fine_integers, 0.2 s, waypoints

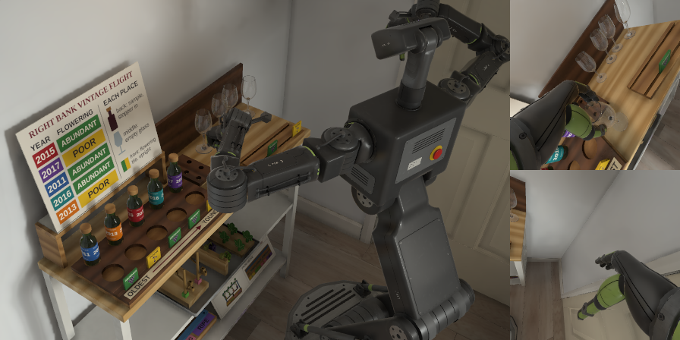R 365 -331 331, 0 0 -100, 96 -27 0, 96, tips 15 -12 123, 21 106 124, 4 106 125, -13 107 122, -28 104 102. L 404 316 140, 1 -1 -100, -99 15 -1, 47, tips 15 -15 125, 23 -77 126, 6 -78 125, -10 -40 64, -21 -39 57. Base. Camera -748 1101 1256, 60 -47 -65, -59 -81 4
36467,-33104,33100,25026,18978,19,9600,1496,-1204,12306,2111,10566,12423,396,10634,12532,-1254,10670,12162,-2814,10437,10222,40353,31638,13972,-20475,23780,-190,4738,1513,-1502,12467,2335,-7730,12555,617,-7751,12542,-985,-3990,6378,-2122,-3942,5747,0,0,0

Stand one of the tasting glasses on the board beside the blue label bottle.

36379,-33077,33134,25052,19042,78,9600,1492,-1200,12307,2112,10562,12425,393,10631,12533,-1256,10666,12164,-2816,10434,10224,40301,31737,14412,-20478,23781,-183,3162,1605,-2671,12271,2333,-6933,12449,617,-7056,12351,-976,-3982,5863,-2077,-3968,5355,-7,12,2
